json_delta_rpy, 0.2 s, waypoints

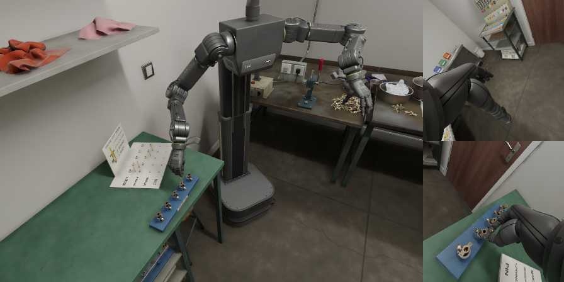R 326 -530 110, 0 1 -100, 76 -65 -1, 0, tips 13 31 104, 14 47 106, 6 37 57, -8 35 51, -18 34 46. L 523 221 316, 0 0 -100, -100 0 0, 81, tips 13 10 103, 18 -89 104, 3 -90 105, -11 -90 102, -24 -88 86. Base. Camera 1047 -675 880, -71 30 -64, 44 90 -6

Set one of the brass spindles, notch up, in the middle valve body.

{"right": {"position": {"x": 23.6, "y": -35.3, "z": -1.0}, "rotation": {"roll": -0.2, "pitch": -0.1, "yaw": -0.1}, "thumb": {"thumb_x": 0.5, "thumb_y": 5.5, "thumb_z": -1.9}, "index": {"index_x": 0.8, "index_y": -5.6, "index_z": -1.9}, "middle": {"middle_x": 0.0, "middle_y": 0.0, "middle_z": -0.2}, "ring": {"ring_x": 0.0, "ring_y": 0.1, "ring_z": -0.1}, "little": {"little_x": 0.2, "little_y": -0.6, "little_z": 0.5}}, "left": {"position": {"x": 0.5, "y": -0.8, "z": -0.2}}}
